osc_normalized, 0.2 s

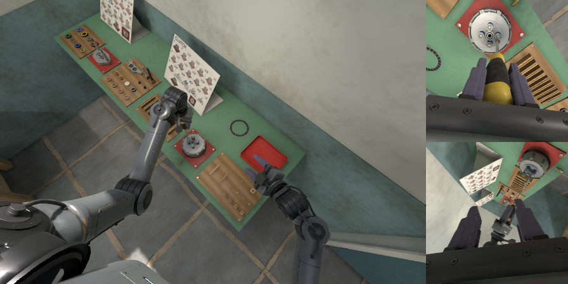R 467 6 1133, 45 72 -54, -79 4 -61, 52. L 503 362 1048, 1 0 -100, -40 92 -1, 33. Base. Head 31 67. Camera 210 30 1837, 34 20 -92, 52 -86 0

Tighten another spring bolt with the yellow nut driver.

[0.000, 0.000, 0.000, 0.000, 0.000, 0.000, -0.10, 0.027, -0.009, -0.001, 0.000, -0.004, 0.693, 1.00, 0.000, 0.000, 0.000, 0.000, 0.000]
